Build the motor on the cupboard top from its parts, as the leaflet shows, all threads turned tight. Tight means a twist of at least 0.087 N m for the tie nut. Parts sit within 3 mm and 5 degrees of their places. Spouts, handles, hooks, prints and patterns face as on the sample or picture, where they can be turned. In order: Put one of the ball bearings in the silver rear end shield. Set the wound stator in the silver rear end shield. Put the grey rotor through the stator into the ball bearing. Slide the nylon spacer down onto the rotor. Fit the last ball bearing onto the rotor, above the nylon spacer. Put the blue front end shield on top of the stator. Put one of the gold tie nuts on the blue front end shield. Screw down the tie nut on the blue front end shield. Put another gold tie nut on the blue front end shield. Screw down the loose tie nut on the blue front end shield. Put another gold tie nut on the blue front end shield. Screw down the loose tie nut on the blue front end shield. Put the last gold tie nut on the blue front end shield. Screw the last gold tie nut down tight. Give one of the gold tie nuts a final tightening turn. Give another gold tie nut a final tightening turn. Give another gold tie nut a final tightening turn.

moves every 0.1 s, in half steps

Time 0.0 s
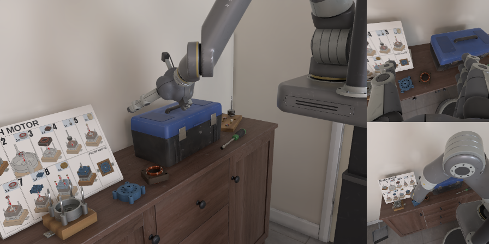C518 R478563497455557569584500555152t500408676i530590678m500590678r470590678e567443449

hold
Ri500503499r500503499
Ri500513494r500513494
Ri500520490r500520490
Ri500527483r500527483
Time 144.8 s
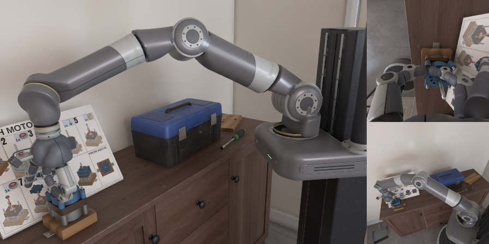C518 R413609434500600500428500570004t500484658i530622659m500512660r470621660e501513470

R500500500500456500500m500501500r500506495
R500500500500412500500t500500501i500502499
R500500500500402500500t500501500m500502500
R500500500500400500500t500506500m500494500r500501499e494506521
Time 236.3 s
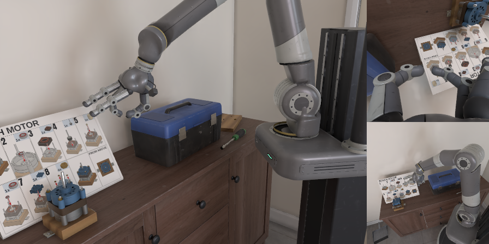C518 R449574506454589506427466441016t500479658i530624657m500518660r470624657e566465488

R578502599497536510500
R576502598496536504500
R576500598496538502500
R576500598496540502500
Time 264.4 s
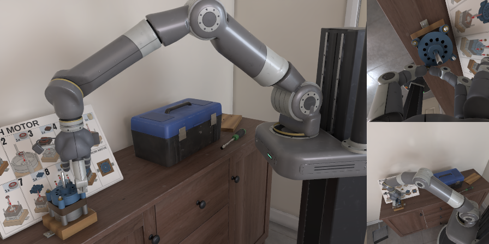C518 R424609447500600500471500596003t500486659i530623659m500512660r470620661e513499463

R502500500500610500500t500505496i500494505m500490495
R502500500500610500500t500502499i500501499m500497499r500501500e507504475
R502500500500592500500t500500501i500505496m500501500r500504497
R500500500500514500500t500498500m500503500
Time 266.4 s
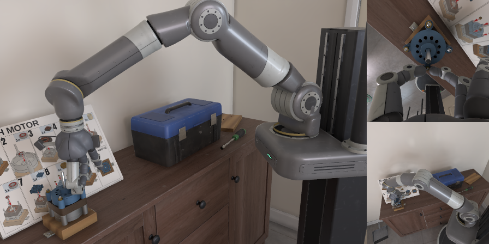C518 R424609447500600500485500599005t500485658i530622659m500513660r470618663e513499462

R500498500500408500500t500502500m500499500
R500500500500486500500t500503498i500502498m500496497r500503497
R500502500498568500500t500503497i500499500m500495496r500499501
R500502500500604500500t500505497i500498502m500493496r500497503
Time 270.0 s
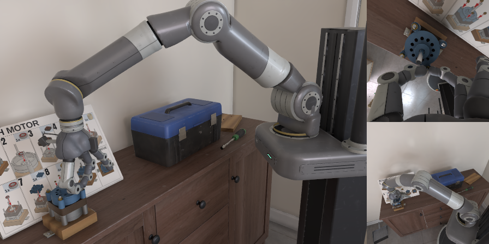C518 R424609447500600500533500594003t500486658i530617663m500512660r470619661e514500458

R500500500500514500500t500498500m500503500r500505496
R500500500500432500500
R500500502500398500500e492494537
R500500500500390500500t500505500i500504497m500495500r500501499
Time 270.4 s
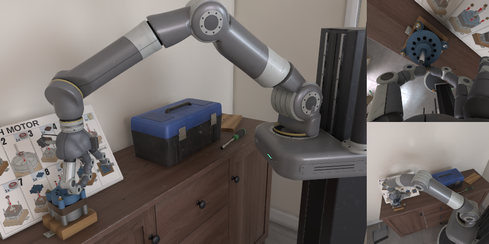C518 R424609447500600500505500600007t500484659i530621660m500514660r470624657e513499460

R498500500500392500500t500506499
R500498500500408500500t500501499m500494499
R500500502498486500500t500502498m500496497r500499501
R500502502498568500500t500503497i500497503m500494496r500495505
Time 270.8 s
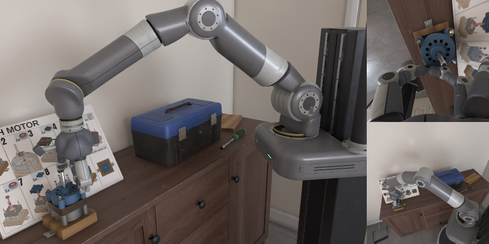C518 R424609447500600500454500589003t500485659i530625657m500511661r470625657e512499465

R502502500500602500500t500505497i500494505r500493506
R502500500500608500500t500504498i500495504r500495504
R502500500500608500500t500501499i500501499m500498499r500502498
R500500500500592500500t500499500i500505496m500501500r500506495
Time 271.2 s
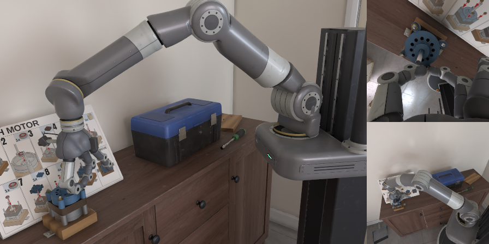C518 R424609447500600500533500594003t500485658i530620661m500511660r470619662e514500458

R500500500502516500500t500498500m500502500r500505496
R500500500502432500500t500498500
R500500500500396500500t500499500m500502500
R500500500500392500500t500505500m500495500
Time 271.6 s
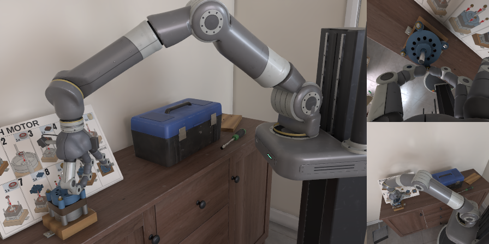C518 R424609447500600500505500600006t500484659i530625657m500513660r470624657e513499460

R500500500500392500500
R500500500500408500500t500501499m500498499r500500499
R500502500500486498500t500502497i500499501m500495496r500499500
R500502500500568498500t500503497i500497503m500495496r500497502e501504488
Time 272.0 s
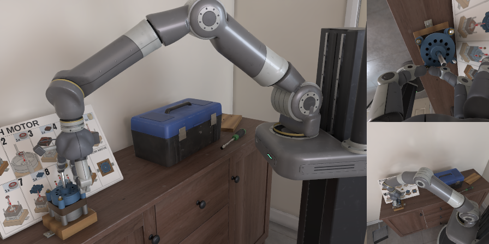C518 R424609447500600500454500589003t500485659i530624657m500511660r470621660e512499464

R500500500500602500500t500505497i500495504m500494497r500498502
R500500500500608502500t500503498i500496503m500495498
R500500500500608500500t500501499i500501499m500498499
R500500500500600500500t500499500i500504497m500501500r500502498
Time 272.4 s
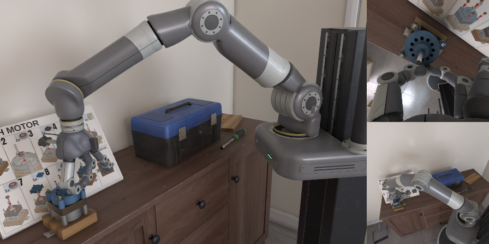C518 R424609447500600500533500594003t500485658i530620661m500511660r470619662e514500458

R500500500500562500500t500498500
R500500500500520500500m500501500
Rt500499500
hold
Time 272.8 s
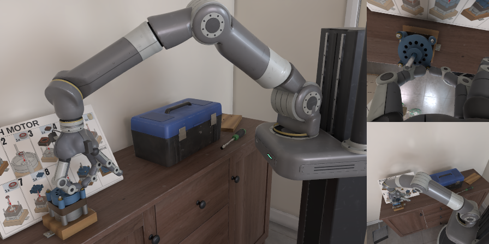C518 R424609447500600500558500582005t500484658i530624658m500513660r470616665e514500456

R500500500500492500500i500501499m500501500r500506495
R500500500500454500500
R500500500500412500500
R500498500500396500500t500501500r500505495
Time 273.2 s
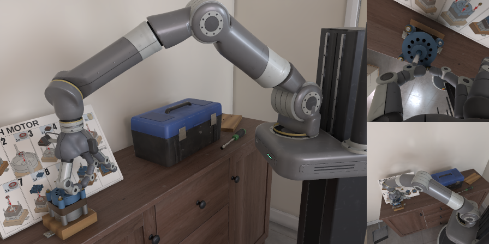C518 R424610447500600500525500597006t500484658i530624657m500513660r470619662e513500459

R500498502500394500500t500505500m500496500r500506495
R500498500500392500500m500495500
R500500500500408500500t500500499m500495500
R500500502498486500500t500502498i500499501m500497498
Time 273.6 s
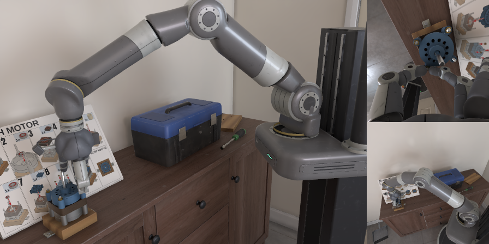C518 R424609447500600501449499586003t500485659i530625657m500511661r470623659e512499465

R500502500498568500500t500505496i500496503m500493495r500498501
R500500498500604500500t500508495i500493506m500490493r500494505
R500500500500608500500t500506496i500495504m500492495
R500500500500608500500t500502499i500502499m500497499r500503497
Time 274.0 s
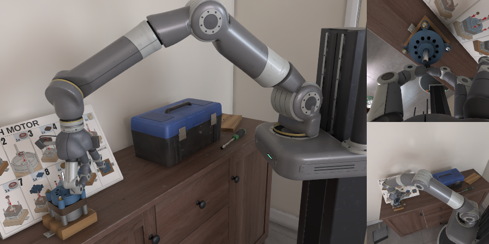C518 R424609447500600500513500599003t500485658i530619662m500511660r470616665e513499460

R500500500500594500500t500498500i500505496m500501500r500508494e504504478
R500500500500514500500t500497500m500502500
R500500500500432500500
R500500502502398500500t500499500
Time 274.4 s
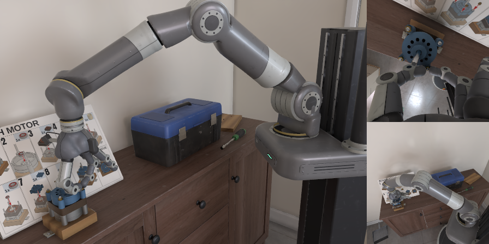C518 R424609447500600500527500596006t500483658i530624658m500513660r470622659e514499459

R500500500500390500500t500505500i500501499m500495500r500503498
R500500500500392500500t500506500
R498498500500408500500m500499500
R500500500500486500500t500502498i500500499m500497498r500499500
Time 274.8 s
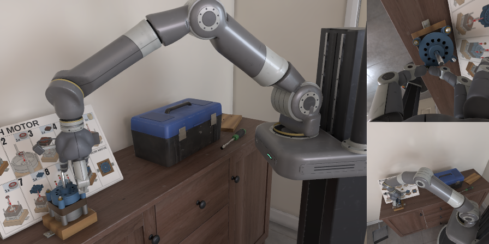C518 R424609447500600500449500586002t500486659i530624658m500511661r470625657e512499465

R500502500500568500500t500504496i500498502m500492495r500496504
R502502502500602500500t500506495i500494505m500488493r500493506
R502500500500608500500t500505497m500491495r500495504
R502500500500608500500t500502499i500501500m500497498r500502498
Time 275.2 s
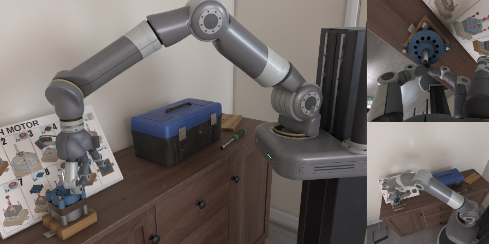C518 R424609447500600500513500599002t500485659i530618663m500511661r470617664e513499460

R500500500500592500500t500499500i500504497m500501500r500505495
R500500500500516500500t500498500m500503500r500506495
R500500500500432500500r500505496
R500500502500396500500
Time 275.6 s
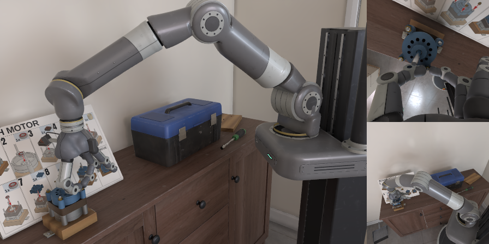C518 R424609447500600500526500596006t500484659i530621660m500513661r470619662e514500458

R500500500500392500500t500505499i500504497m500495499r500506495e490496539
R500500498500392500500t500506499
R498498500500408500500m500498500
R500500502500486500500t500502498i500500499m500496497r500501499
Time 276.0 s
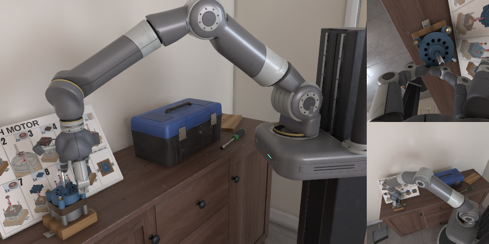C518 R424609446500600500450499586003t500486659i530624658m500512661r470623658e512499465

R500502502500568500500t500503497i500497502m500494496r500498502
R500502502500602500500t500505497i500495504m500492496r500495504
R502500500500608500500t500504498i500499501m500494497
R502500500500608500500t500501499i500504497m500498499r500501499
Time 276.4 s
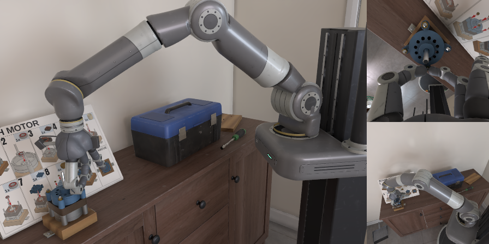C518 R424609447500600500513500599002t500486659i530615665m500512660r470617664e513499460

R500500500500594500500t500499500i500506495m500501500r500506495
R500500500500516500500t500498500m500502500
R500500500500432500500
R500500502500396500500
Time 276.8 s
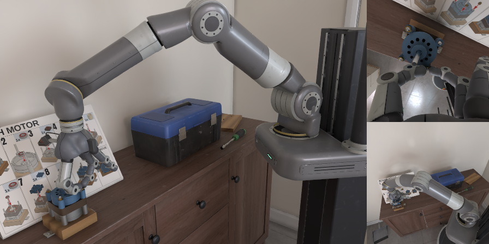C518 R424609447500600500527500596005t500484659i530619662m500513660r470621660e514500459

R500500500500390500500t500505499i500506495m500495500r500503497
R500500500500392500500t500501499
R500500500500408500500m500498499
R500500500498486500500t500503498i500502498m500496497r500502498
